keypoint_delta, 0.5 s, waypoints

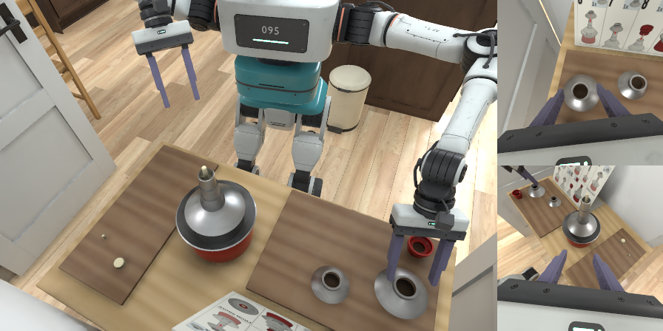R -193 494 608, 19 82 -54, -95 0 -32, 62. L 315 713 242, -7 88 -47, -99 0 14, 78. Base. Camera 1587, -5 78 62, 100 6 0

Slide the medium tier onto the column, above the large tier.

L500532490 B500500500
